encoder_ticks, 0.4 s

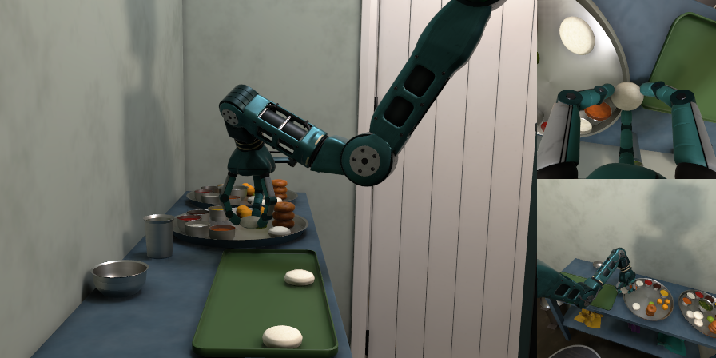R joints 16 23 94 -42 -108 -111, 466 -182 68, 0 1 -100, 20 98 1, 44, tips 0 -30 152, 27 16 152, -26 15 152. Torso joints 656. Base. Camera 343 953 323, 8 -99 -15, -100 -8 1
2230,2312,3116,1571,819,786,44,0,-30,152,27,16,152,-26,15,152,656,0,0,2048

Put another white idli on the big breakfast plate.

2350,2391,2942,1584,904,839,30,0,-25,151,21,12,150,-20,12,150,656,0,0,2048
